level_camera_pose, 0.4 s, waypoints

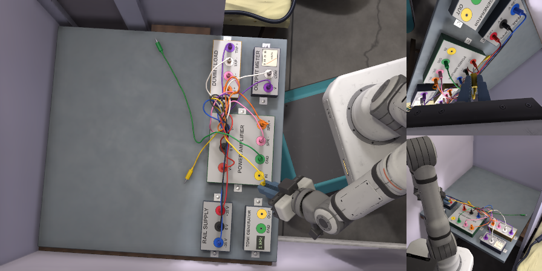R 149 1251 -10, -58 78 25, -72 -34 -60, 11. Base. Camera 1427, -1 100 10, 100 1 0
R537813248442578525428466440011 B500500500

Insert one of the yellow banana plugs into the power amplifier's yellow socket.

R543830251450573546428495431000
